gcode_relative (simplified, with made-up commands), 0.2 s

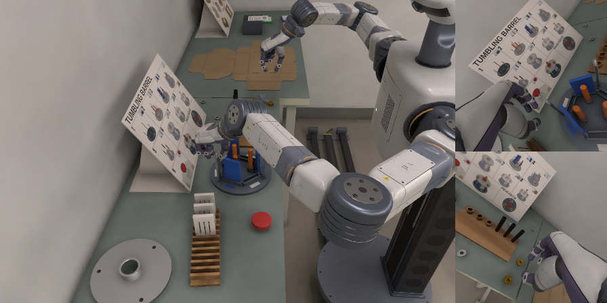R 441 -352 174, 1 0 -100, 100 0 1, 12, tips 15 28 124, 15 66 126, 7 43 74, -10 40 66, -21 39 59. L 593 123 149, 6 -6 -100, -87 49 -8, 17, tips 15 -31 124, 24 -62 125, 6 -63 125, -10 -40 66, -21 -39 59. Base. Camera 455 856 771, 11 -77 -63, -99 -10 -5

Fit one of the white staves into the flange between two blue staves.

T1 G91 G1 X0.0 Y0.0 Z0.0 A0.0 B0.0 C0.0 S11.3
T2 G91 G1 X2.9 Y15.1 Z-2.4 A1.2 B0.3 C-7.8 S16.8
T2 M100 (thumb) -0.7 4.5 1.5
T2 M100 (index) 0.1 -3.4 0.9
T2 M100 (middle) 0.0 -3.0 0.9
T2 M100 (ring) -0.1 0.1 1.9
T2 M100 (little) -0.1 -0.1 1.4
